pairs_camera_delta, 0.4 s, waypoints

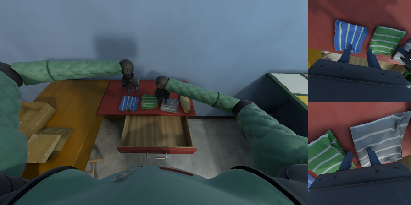R 68 -2 834, 8 63 78, 96 16 -23, 45. L -160 -76 759, 0 61 79, 100 1 -1, 44. Base. Head 0 52. Camera 1435, 0 -61 -79

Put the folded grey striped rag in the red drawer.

R: position x=+1 y=+4 z=+5 rotation rx=+0.1 ry=-0.1 rz=+0.0 | L: position x=+0 y=+0 z=+0 | base forward=+0 left=+0 turn_left=+0.0 | head pan=+0.1 tilt=-0.1
